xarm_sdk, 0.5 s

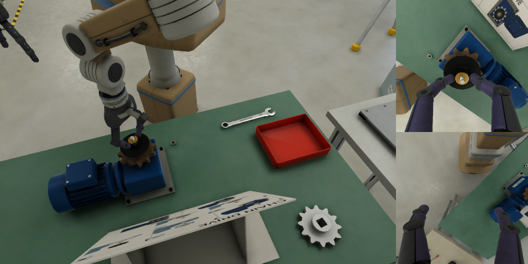R 362 -191 339, 0 0 -100, 0 100 0, 126, tips 0 -74 146, 0 74 147. L 360 183 173, 0 0 -100, 100 6 0, 28, tips 0 23 146, 0 -22 147. Base. Camera 604 595 718, -51 -38 -77, -54 84 -6
right.set_servo_cartesian([362.5, -191.0, 339.3, 180.0, -0.1, 180.0])
right.set_gripper_position(850)
right.move_thumb(0.0, -74.4, 146.1)
right.move_index(0.0, 73.7, 146.7)
left.set_servo_cartesian([359.9, 182.7, 173.2, 180.0, 0.0, 93.5])
left.set_gripper_position(192)
left.move_thumb(0.0, 22.8, 146.0)
left.move_index(0.0, -22.3, 146.6)
base.move(0.0, 0.0, 0.0)

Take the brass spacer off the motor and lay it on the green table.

right.set_servo_cartesian([362.3, -190.9, 339.3, 180.0, 0.0, 180.0])
right.move_index(0.0, 73.6, 146.8)
left.set_servo_cartesian([358.7, 189.5, 206.2, 179.9, 0.0, 93.5])
left.set_gripper_position(46)
left.move_thumb(0.0, 13.1, 143.4)
left.move_index(0.0, -8.9, 142.5)
base.move(0.1, 0.1, 0.0)
